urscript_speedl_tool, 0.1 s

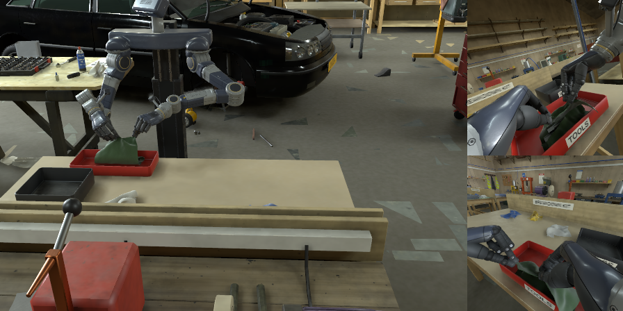R -541 796 1921, 59 80 -3, 15 -15 -98, 0, tips 14 41 125, 19 54 126, 4 51 125, -13 47 122, -28 49 110. L -456 796 1929, -56 78 -28, 33 53 78, 0, tips 14 -40 126, 17 -51 126, 6 -45 63, -10 -43 56, -22 -42 51. Base. Camera 1744, 0 43 90, 100 1 0

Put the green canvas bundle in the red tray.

speedl(in_tool([-0.005, -0.034, 0.015, -0.06, -0.01, 0.02]), a=5) # right
rq_move(255) # right
set_thumb([0.000, 0.000, 0.000]) # right
set_index([0.000, 0.000, 0.000]) # right
set_middle([0.000, 0.000, 0.000]) # right
set_ring([0.000, 0.000, 0.000]) # right
set_little([0.000, 0.000, 0.000]) # right
speedl(in_tool([0.005, 0.033, 0.005, 0.02, 0.06, 0.01]), a=5) # left
rq_move(255) # left
set_thumb([0.000, 0.000, 0.000]) # left
set_index([0.000, 0.000, 0.000]) # left
set_middle([0.000, 0.000, 0.000]) # left
set_ring([0.000, 0.000, 0.000]) # left
set_little([0.000, 0.000, 0.000]) # left
set_base([0.000, 0.000, 0.00])
